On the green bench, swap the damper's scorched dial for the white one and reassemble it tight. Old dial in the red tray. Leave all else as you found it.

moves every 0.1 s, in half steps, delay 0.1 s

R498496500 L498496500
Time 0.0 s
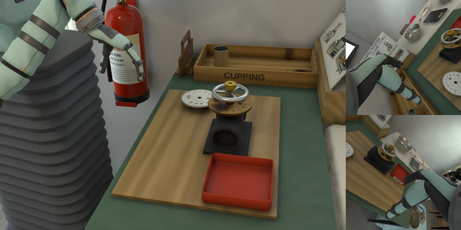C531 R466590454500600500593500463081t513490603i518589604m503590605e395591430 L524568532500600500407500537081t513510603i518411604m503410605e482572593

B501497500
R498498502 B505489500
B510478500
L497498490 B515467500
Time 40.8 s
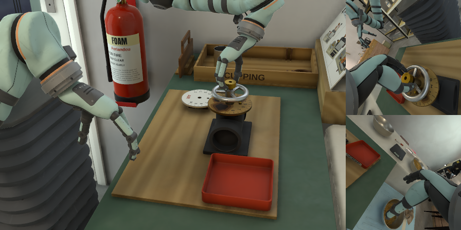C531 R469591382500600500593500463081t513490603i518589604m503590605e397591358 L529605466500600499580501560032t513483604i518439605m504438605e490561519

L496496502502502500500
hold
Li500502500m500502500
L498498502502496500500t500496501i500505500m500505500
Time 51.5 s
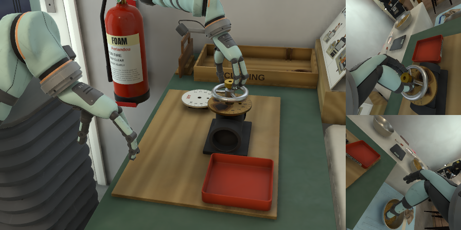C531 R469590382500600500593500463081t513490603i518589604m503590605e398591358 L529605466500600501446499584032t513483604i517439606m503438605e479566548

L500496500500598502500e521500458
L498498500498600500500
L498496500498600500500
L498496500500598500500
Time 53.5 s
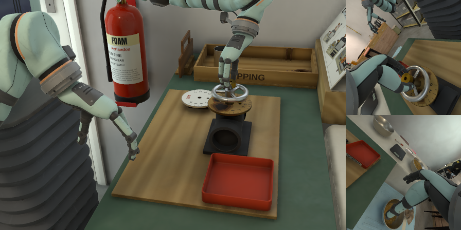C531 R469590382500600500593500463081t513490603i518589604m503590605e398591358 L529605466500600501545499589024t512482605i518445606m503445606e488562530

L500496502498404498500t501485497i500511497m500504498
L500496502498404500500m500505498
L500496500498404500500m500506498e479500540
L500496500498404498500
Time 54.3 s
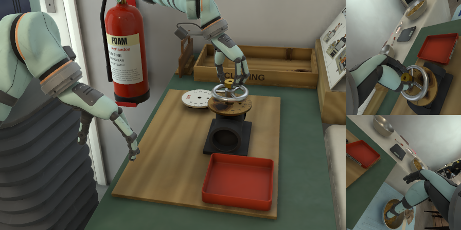C531 R469591382500600500593500463081t513490603i518589604m503590605e397591358 L529605465499600500416499554020t512478604i519446606m503444605e480565547

L498496504500402498500
L498496504502402500500
L498496504502410500500
L496496502502422498500
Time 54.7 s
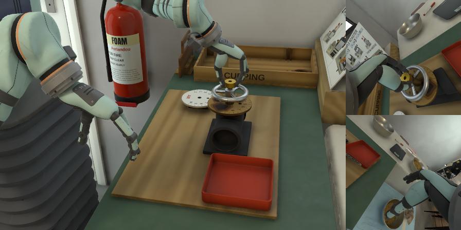C531 R469591382500600500593500463081t513490603i518589604m503590605e398591358 L530605465499600499401499483020t513478604i519446606m503444605e483571535

L496494502502440498500
L496492502502460500500
L496490502502476500500
L496490502502490500500
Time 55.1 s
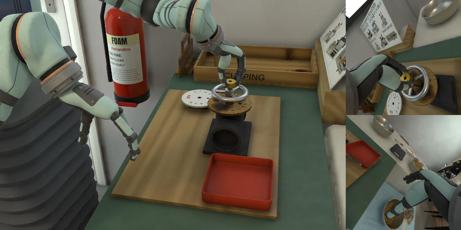C531 R469591382500600500593500463081t513490603i518589604m503590605e398591358 L530605465500600499416499446021t513478604i519446606m503444605e483574523

hold
hold
L494494502502504500500t500491498i499509497m501504498
L494498502502510500500t500497499i499503499m500501499
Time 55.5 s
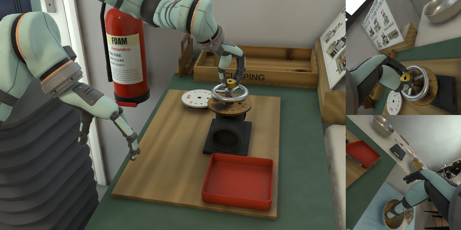C531 R469591382500600500593500463081t513490603i518589604m503590605e398591358 L530605465500600499417500444021t513478604i519446606m503444605e483574521

L496498502500526500500t500501500i500499500m500499500
L496496500500546500500t500502500i500499500m500499500
L496498500500570500500i500499500m500498500
L496498500500590500500t500503500i500499500m500498500
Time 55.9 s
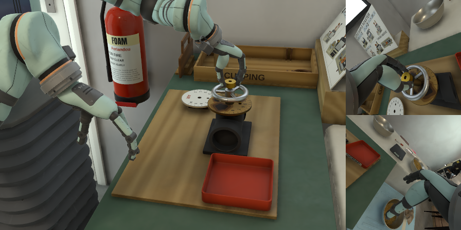C531 R469590382500600500593500463081t513490603i518589604m503590605e398591358 L530605465500600500405500468024t514480604i519443606m503442605e483574527

L496496500500598500500t500505500i500495499m500495500
L496496502500600500500t499503500i499494499
L498496502500600500500i499495499m500498500
L498496500500600500500i499499500
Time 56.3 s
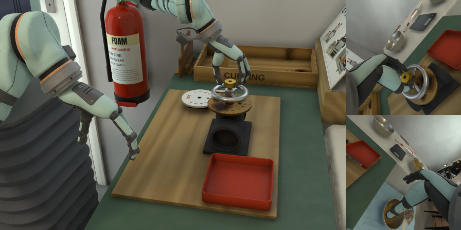C531 R469590382500600500593500463081t513490603i518589604m503590605e398591358 L529605466500600501409499541033t513483604i518438605m503438605e481568543

L498498502500600502500
L500496504498598502500
L500496502498598500500
L498496500498598500500t500499500
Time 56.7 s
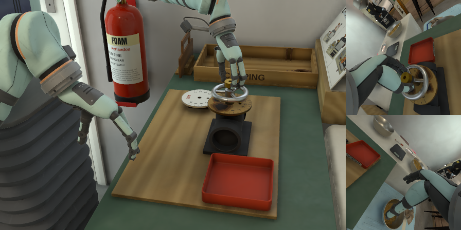C531 R469590382500600500593500463081t513490603i518589604m503590605e398591358 L529605466500600501463499593033t513484604i518438605m503438605e481563548

L498496500500600502500
L498496500500600500500
L498496500500600500500
L496496500500596500500
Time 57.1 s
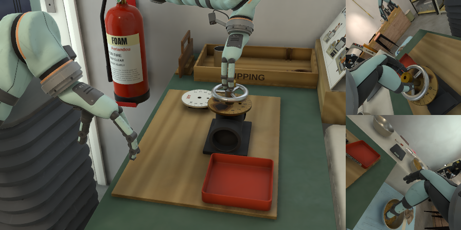C531 R469590382500600500593500463081t513490603i518589604m503590605e398591358 L529605466500600500537500593032t513483604i518438605m503438605e486562537

L496494500500586500500
L498494500502570498500
L498496500502540498500
L496496502502514500500
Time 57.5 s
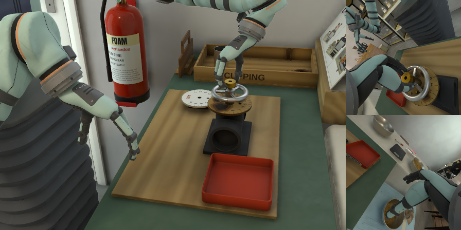C531 R469591382500600500593500463081t513490603i518589604m503590605e398591358 L529605466500600499583500555032t513483604i518438605m503438605e491557518

L496498502
hold
hold
L498496500500496498500t500497500i500503500m500503500
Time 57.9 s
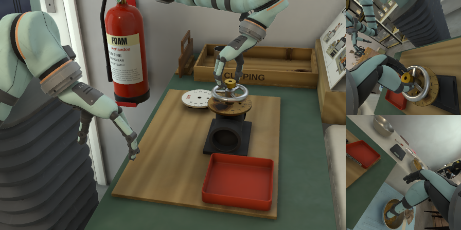C531 R469590382500600500593500463081t513490603i518589604m503590605e398591358 L529605466500600500584500554032t513483604i518438605m503438605e491557517

L498498500500488498500t500495500i500506500m500505500
L498498502500472500500m500505500
L496498502500456502500t500501500i500506500m500505500
L496496500500432500500i500506500m500505500
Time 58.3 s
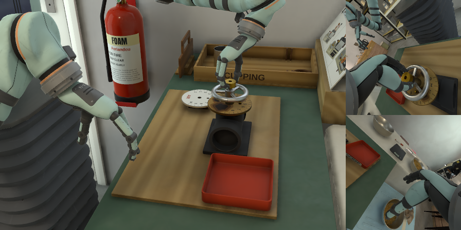C531 R469591382500600500593500463081t513490603i518589604m503590605e398591358 L529605466500600500575500566024t513480605i518443606m503443605e491558521

L496496500500412500500i500501500m500506500
L498496500500404500500t500498499i500502499m500501499
L500498502500402500500t501492499i499505499m500502499
L500498502498402498500t501487498i499508498m501503498
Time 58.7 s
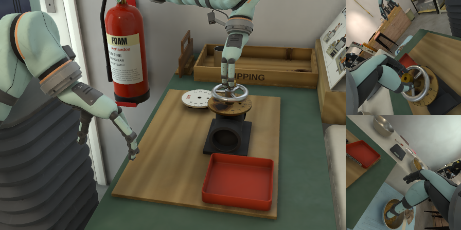C531 R469590382500600500593500463081t513490603i518589604m503590605e398591358 L529605466500600502508499600023t513481604i518445606m503445606e484562541

L498498500498402498500t501486497i499511497m501506498e478500548
L498496500498402500500t500488497
L498496500498402500500
L498498500500402498500e497514492
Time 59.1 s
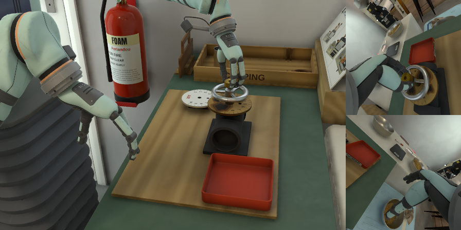C531 R469590382500600500593500463081t513490603i518589604m503590605e398591358 L529605466499600501446499584021t513479604i518445606m504445606e481561549

L498498500500402498500
L498496500500402500500
L498496500502402500500
L498496500502400498500
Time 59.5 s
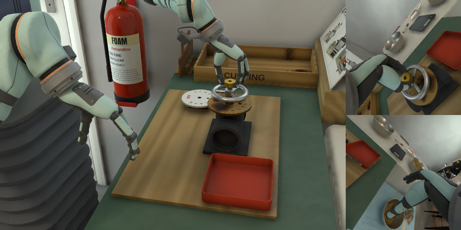C531 R469591382500600500593500463081t513490603i518589604m503590605e397591358 L530605465499600499401499515021t513478604i518445606m504445606e483566540

L498496502502402498500
L498496502502416500500
L496496500502430500500
L496492500502448500500
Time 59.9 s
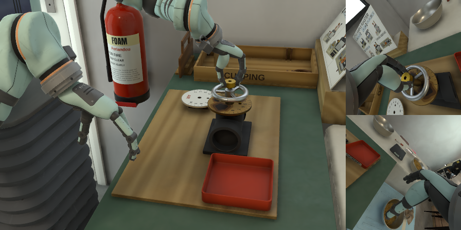C531 R469591382500600500593500463081t513490603i518589604m503590605e397591358 L530605466500600499412499452021t513479604i518445606m504445606e485570525

L496490500502468500500
L496492500502484500500
Lt500491498i500509497m500505498
L496494500502500500500t501489498i500510497
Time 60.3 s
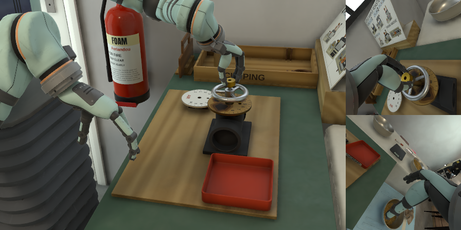C531 R469590382500600500593500463081t513490603i518589604m503590605e397591358 L530604466500600499421499439021t513479604i518446606m504445606e486570522

Lt501488497
hold
L498494500
L496484500e508486499
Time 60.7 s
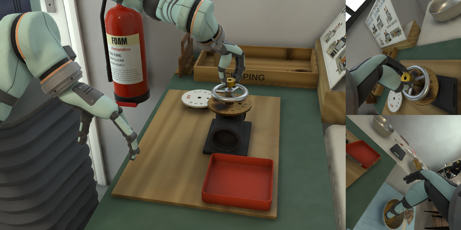C531 R469590382500600500593500463081t513490603i518589604m503590605e397591358 L530604466500600500421500439021t513479604i519446606m503445606e486570521

L494474500t501490498i499508497e514472505
L488470507t500492498i499507497m500504498e517462513
L481468513500504500500i499507498e516454525
L468476522500514500500t501490498e509458541
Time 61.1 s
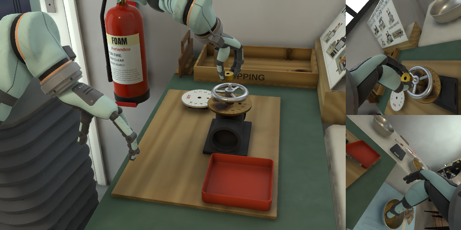C531 R469591382500600500593500463081t513490603i518589604m503590605e398591358 L528599466500600500420500440021t513480604i519447605m503446605e488564523

L454486532500524500500t501488497i499508498e500464556
L437494541500530502500t501486497i499509497e491466571
L426498550500534502500e480480580
L426506550500536502500
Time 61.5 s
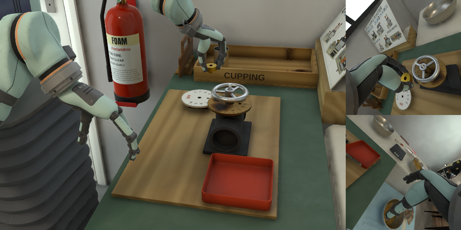C531 R469590382500600500593500463081t513490603i518589604m503590605e397591358 L517597474501600500410500456021t513480604i518447605m503446605e489555536

L429516545500536502500
L439532539500536502500e449536568
L450550534502536502500e445544562
L462570525502536500500e446540554
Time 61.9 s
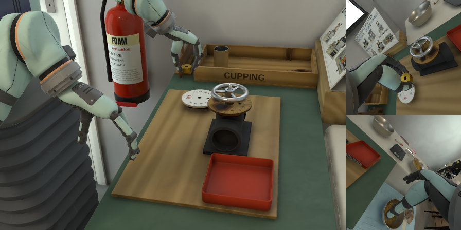C531 R469590382500600500593500463081t513490603i518589604m503590605e397591358 L503603483500600500402500482021t513480604i518447605m503446605e480559553

L473590516500534500500e453532542
L485598509500530500500t501488497i499508497e464526527
L492600505500528500500t501487496i499509497
L496594502498526500500
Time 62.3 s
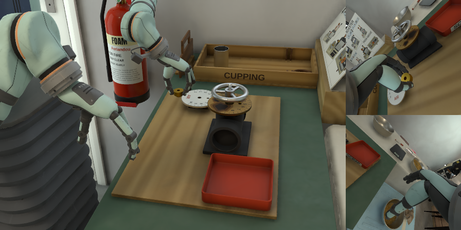C531 R469590382500600500593500463081t513490603i518589604m503590605e398591358 L498626487500600501401500510021t513479604i518447605m503446605e468568562

L496582500498522500500
L496558500500516500500t501487497
L496536500500510500500
L498522500
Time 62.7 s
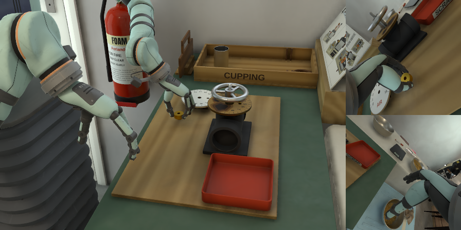C531 R469590382500600500593500463081t513490603i518589604m503590605e398591358 L497640487499600501403499523021t513479604i518447605m503446605e465571563

L500514500t501491498i500506498m500502500
L500506500
L498500500
Li499507498
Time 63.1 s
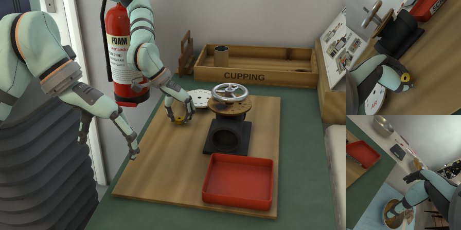C531 R469590382500600500593500463081t513490603i518589604m503590605e398591358 L498643487499600500403499523021t513479604i518446605m503445606e465573562

hold
Lt500493499i499505499
Lt500498500i500502500m500501500
L498494500t500501500i501500500m500499500
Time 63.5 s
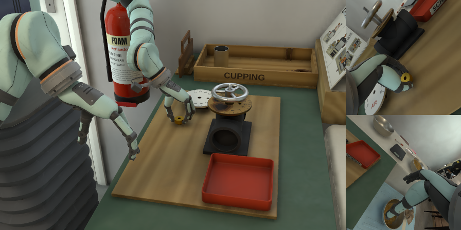C531 R469590382500600500593500463081t513490603i518589604m503590605e398591358 L498643487499600500403499523022t513480604i518446605m503445606e465573562

L498486500t500501500i501499500m500498500
L500474500t500502500i500498500m500498500
L500452500t500502500i500497500m500497500e513472507
L500430498t500505500i500493500m500493500e519460509
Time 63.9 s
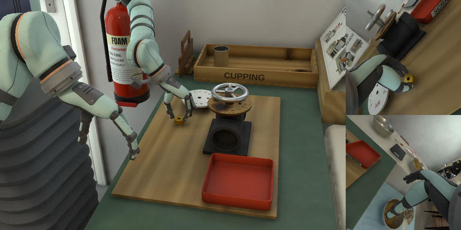C531 R469590382500600500593500463081t513490603i518589604m503590605e398591358 L498639487499600500403499523025t512482604i519444606m503443606e465572563

L500410498t500510500i500488500m500488500e519454511
L502398496t500515500i499484500m501484500e521446510
L509394491t500515500i499484500m501485500
L519398487t500509500
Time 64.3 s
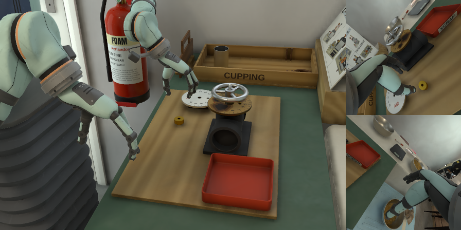C531 R469590382500600500593500463081t513490603i518589604m503590605e398591358 L499616486500600500403500523056t512495605i518428606m503427606e470558565

L534412473
L551432460500498500500
L568456447
L578476440
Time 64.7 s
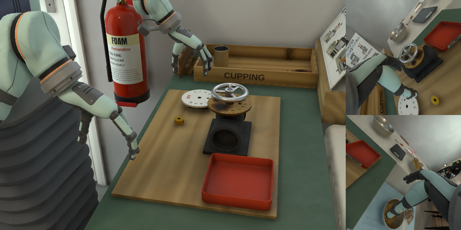C531 R469590382500600500593500463081t513490603i518589604m503590605e398591358 L508602479499600500403499523064t512499605i518422606m504422606e476553561

L570492447
L559498455
L540498469
L523498482
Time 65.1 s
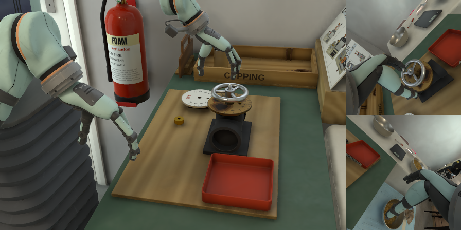C531 R469591382500600500593500463081t513490603i518589604m503590605e398591358 L523600468499600500403499522065t512499605i518422606m504422606e484555548

L509500491
hold
hold
hold
L498508502500504498500
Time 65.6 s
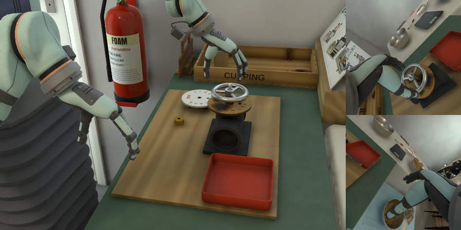C531 R469590382500600500593500463081t513490603i518589604m503590605e398591358 L525601466499600500403499522065t512499605i518422606m504422606e485556545

L498518502500506498500
L498530500500504500500
L498538500500504500500
L498532500
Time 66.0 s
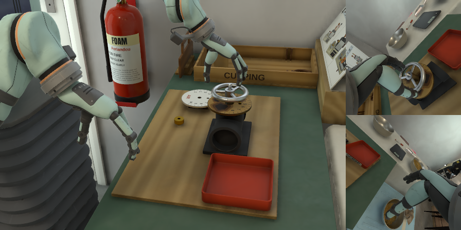C531 R469590382500600500593500463081t513490603i518589604m503590605e398591358 L525605466500600500403500525065t512499605i518422606m504422606e484559545

L498520500
L498508500
hold
hold
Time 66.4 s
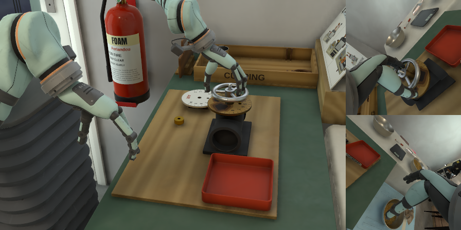C531 R469590382500600500593500463081t513490603i518589604m503590605e398591358 L526611466500600500404500527065t512499605i518422606m504422606e483562545

Lt500497500i500501500m500502500
Lt500495500i500504500m500504500
hold
Lt500495500i500503500m500505500
Lt501500500i500504500m500505500
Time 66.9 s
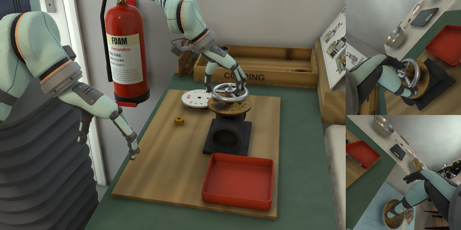C531 R469590382500600500593500463081t513490603i518589604m503590605e398591358 L526611466500600500404500526057t512496604i518426606m504426606e483562545

Lt500501500m500505500
Li500504500m500500499
Li500504500
Li500504500
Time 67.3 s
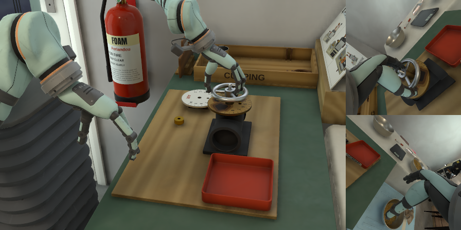C531 R469590382500600500593500463081t513490603i518589604m503590605e398591358 L526611466500600500404500526055t513497604i518429606m504429605e483562545

Lt500495500i500501500m500502500
Lt501486500i500506500m500506500
Lt501479498i499511498m500508499
Lt501479498i499513498m500507499
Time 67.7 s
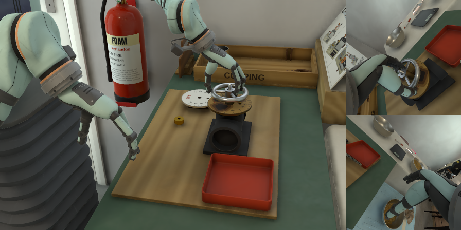C531 R469590382500600500593500463081t513490603i518589604m503590605e398591358 L526611466500600500404500526051t513494605i518430606m504430605e483562545

Lt501478498i499514498m500509499
hold
hold
L498484500
L498472500
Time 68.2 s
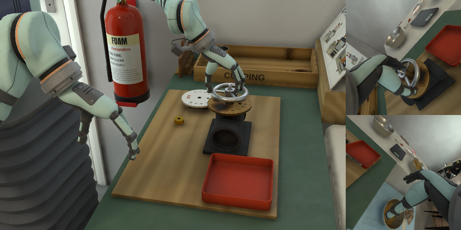C531 R469590382500600500593500463081t513490603i518589604m503590605e398591358 L525611466500600500404500526050t513494605i518431605m503430605e483562545

L498456500
L496446500
L484448495
L467458490
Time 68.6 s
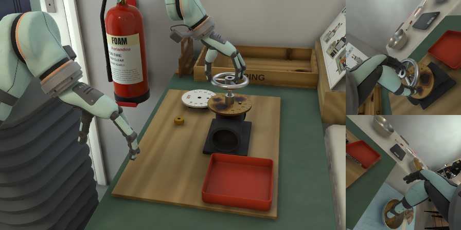C531 R469590382500600500593500463081t513490603i518589604m503590605e398591358 L525601466500600500404500526050t513494605i518431605m503430606e484558546

L443474484500498500500e507488491
L422490476
L405496469
L397504468
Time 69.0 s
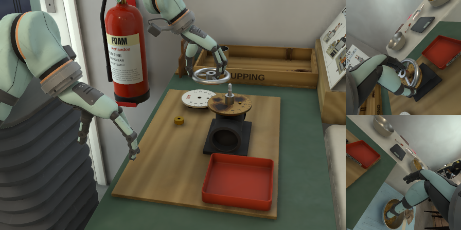C531 R469590382500600500593500463081t513490603i518589604m503590605e397591358 L511597462500600500403500525050t513494605i518431605m503430606e485555544

L399522469
L410542471500498500500
L430566479
L453588487
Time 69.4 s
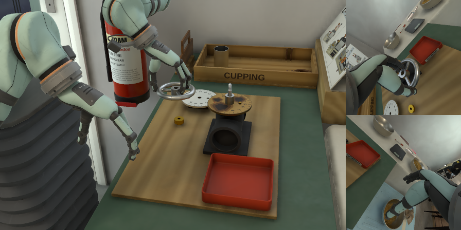C531 R469590382500600500593500463081t513490603i518589604m503590605e398591358 L491605455501600500403501525050t513494605i518431605m503430606e486563535

L473600494e473556492
L488604497e476544496
L494598500500498500500e476538498
L494586500e480530496
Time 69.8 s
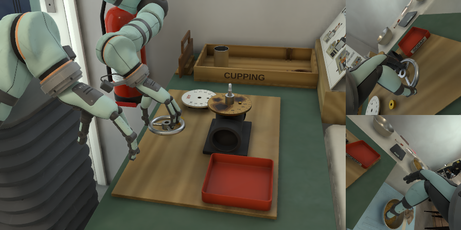C531 R469590382500600500593500463081t513490603i518589604m503590605e398591358 L486628454500600500403500524050t513494605i518431605m503430606e481575532

L496564500
L498542500
L500526502
L498516502
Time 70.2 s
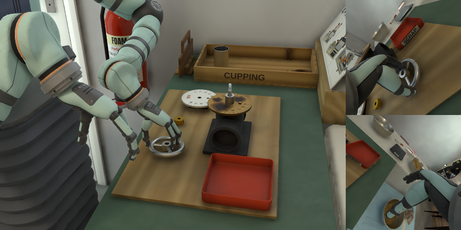C531 R469590382500600500593500463081t513490603i518589604m503590605e398591358 L485642454500600500403500524050t513494605i518431605m503430606e477581531

L498508502
hold
hold
Lt500484498i500510499m501507498
L498494500t500495500i500503500m500502500
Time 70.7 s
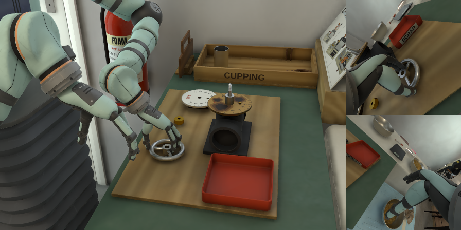C531 R469590382500600500593500463081t513490603i518589604m503590605e398591358 L485643454500600500403500524050t513494605i518431605m503430606e476582531

L500486500t500501500i500499500m500499500
L500474500t500501500i500498500m500498500
L500452502t500501500i500498500m500498500
L500430502t500501500i500497500m500497500e519474507
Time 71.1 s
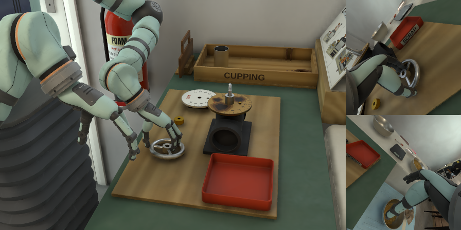C531 R469590382500600500593500463081t513490603i518589604m503590605e398591358 L486641454500600500403500524054t512496605i518429605m503429606e477581531

L502412502t501500500i500497500m500497500e524466504
L504400502t500499500e524464502
L510394503t500499500e526456502
L519396507
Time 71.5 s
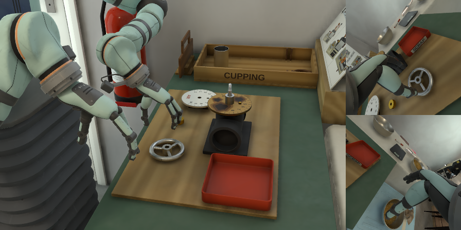C531 R469590382500600500593500463081t513490603i518589604m503590605e398591358 L486623454501600500403501524057t513496605i518427605m503426606e481574533

L539412511
L561430517
L580454522
L594474527
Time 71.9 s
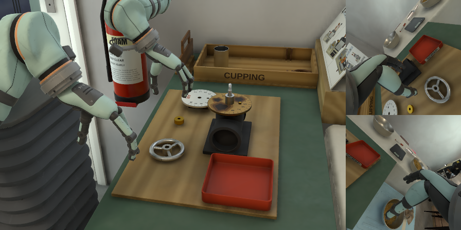C531 R469590382500600500593500463081t513490603i518589604m503590605e397591358 L498602457500600500403500524057t513495605i518426605m503426606e486560538

L600488529
L598498527
L586500524
L570500519
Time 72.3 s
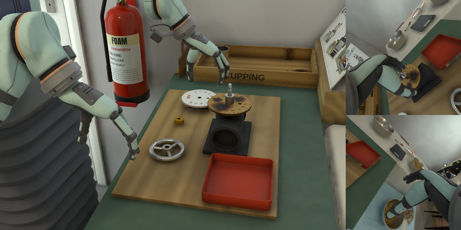C531 R469590382500600500593500463081t513490603i518589604m503590605e397591358 L520601463500600500403500524057t513495605i518426605m503426606e486557543

L549498514
L527498510
L510498505
hold
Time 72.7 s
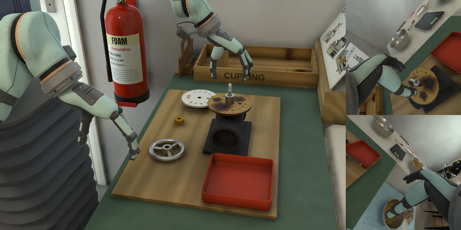C531 R469590382500600500593500463081t513490603i518589604m503590605e397591358 L529601465500600500403500524057t513495605i518426605m503426606e486556543

L498498500
hold
Lt500498500i500503500m500503500
L498506500t500495500i500505500m500505500
L498516500i500505500
